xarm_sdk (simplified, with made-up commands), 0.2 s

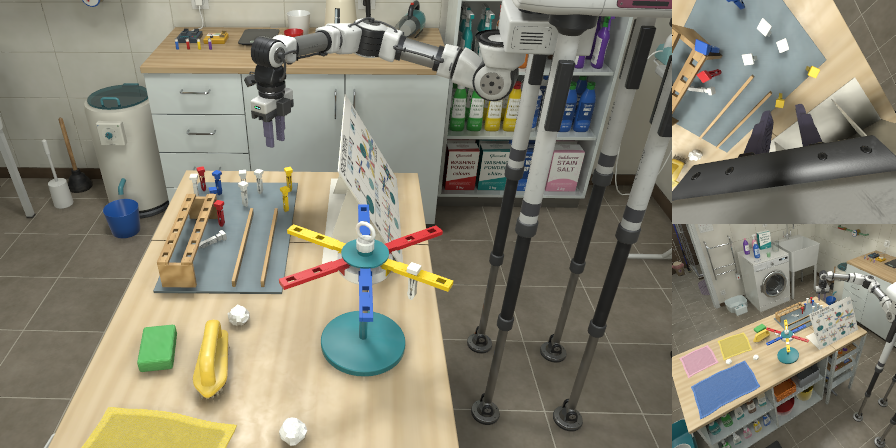R 793 237 1066, 0 -1 -100, -42 -91 1, 33. Base. Camera 447 1568 1741, 12 -82 -57, -99 -14 -1
arm.set_servo_cartesian([793.0, 236.8, 1065.8, 179.6, 0.0, -25.1])
arm.set_gripper_position(253)
base.move(0.0, 0.0, 0.0)

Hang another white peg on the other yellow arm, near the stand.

arm.set_servo_cartesian([827.0, 211.1, 1029.8, 179.8, -0.3, -23.6])
base.move(0.0, 0.2, 0.0)
